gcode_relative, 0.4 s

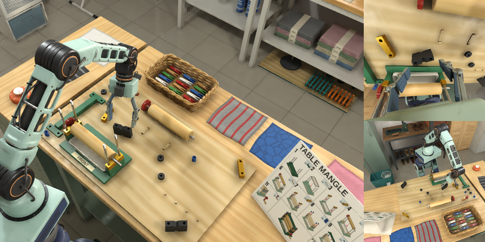R 485 -100 107, -37 -3 -93, 5 -100 1, 92. Base. Camera -270 -619 1253, 58 20 -79, 37 -93 3

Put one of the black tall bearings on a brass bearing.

G91 G1 X2.0 Y-0.9 Z-35.1 A0.5 B0.7 C-0.9 S91.6
